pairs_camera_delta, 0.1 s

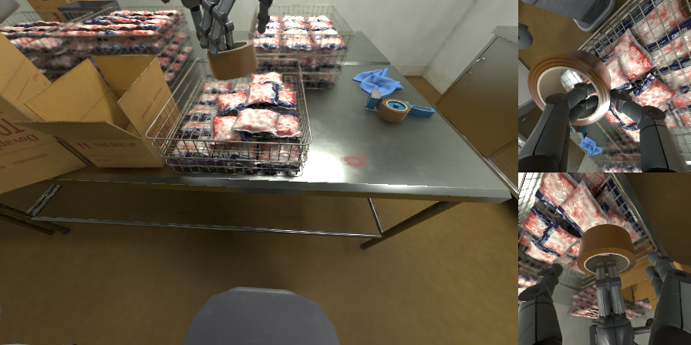R -41 -272 338, -27 34 90, -68 59 -43, 124, tips 0 -71 146, 12 70 147, -12 70 147. L -90 -279 403, 28 67 68, -70 -35 63, 10, tips 0 13 145, 12 -13 146, -12 -15 146. Camera 484, -1 -59 -80

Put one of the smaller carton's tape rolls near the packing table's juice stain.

R: position x=-4 y=+2 z=+9 rotation rx=-0.6 ry=+0.1 rz=-0.7 grip=-7 thumb thumb_x=+0 thumb_y=+6 thumb_z=+0 index index_x=+0 index_y=-4 index_z=+0 middle middle_x=+0 middle_y=-4 middle_z=+0 | L: position x=+0 y=+0 z=+0 rotation rx=-0.1 ry=+0.0 rz=+0.0 grip=-10 thumb thumb_x=+0 thumb_y=-20 thumb_z=-10 index index_x=+0 index_y=+19 index_z=-9 middle middle_x=+0 middle_y=+16 middle_z=-7
